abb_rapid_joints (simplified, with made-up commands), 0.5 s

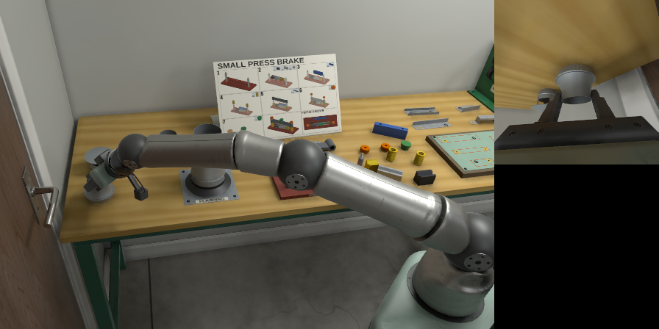R joints -26 66 -8 39 -12 34 28, 854 297 55, 69 6 -72, -8 100 0, 52. Torso joints 358. Base. Camera 85 750 777, 45 -65 -62, -80 -60 5
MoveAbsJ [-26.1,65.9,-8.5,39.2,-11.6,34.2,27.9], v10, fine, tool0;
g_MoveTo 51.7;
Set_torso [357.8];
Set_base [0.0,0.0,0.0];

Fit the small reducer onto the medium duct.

MoveAbsJ [-24.6,54.3,-7.2,48.6,-11.1,35.7,24.4], v200, fine, tool0;
g_MoveTo 41.7;
